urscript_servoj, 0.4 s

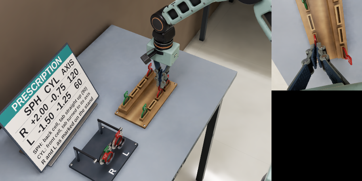R joints 12 42 0 96 0 42 -102, 542 -113 83, 0 0 -100, 100 -2 0, 2. Torso joints 442. Base. Camera 139 723 1044, 35 -58 -74, -86 -51 -2
servoj([0.2117, 0.7318, -0.0066, 1.6820, 0.0066, 0.7266, -1.7744])
rq_move(251)
set_torso([0.442])
set_base([0.000, 0.000, 0.0000])

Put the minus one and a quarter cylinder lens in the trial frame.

servoj([0.2112, 0.7035, -0.0053, 1.6847, 0.0049, 0.7520, -1.7716])
rq_move(255)
